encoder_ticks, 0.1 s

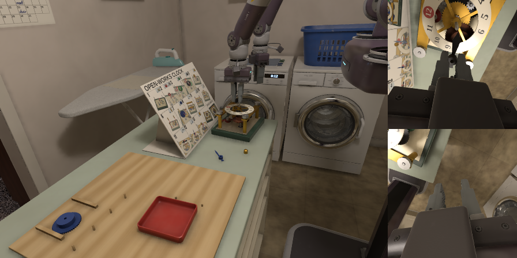R joints 7 39 22 94 0 24 -44, 458 -241 180, 0 0 -100, 59 -80 0, 29. L joints -26 52 21 72 1 35 -61, 487 -21 159, 1 -1 -100, -100 -7 -1, 15. Torso joints 847. Base. Camera 208 851 478, 44 -78 -44, -89 -46 -6
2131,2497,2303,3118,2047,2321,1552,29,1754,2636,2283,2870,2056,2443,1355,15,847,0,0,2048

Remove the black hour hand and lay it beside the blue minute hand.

2057,2506,2304,3108,2052,2320,1621,29,1815,2593,2318,2928,2055,2394,1385,0,847,0,0,2048
